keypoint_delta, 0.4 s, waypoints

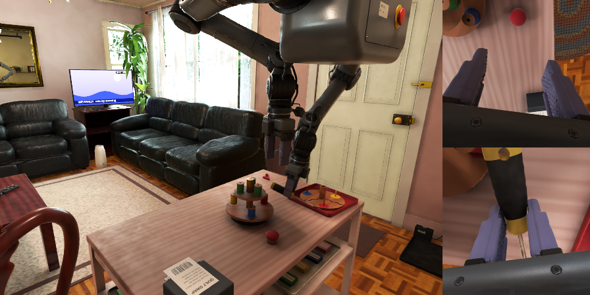R 261 439 953, -20 98 2, 56 10 82, 26. L 167 245 776, 1 100 0, 40 0 -92, 62. Base. Camera 1330, 0 27 96, 100 -1 0

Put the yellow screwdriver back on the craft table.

R498536505548509504544500483 L502584496502501501497500499 B500500500
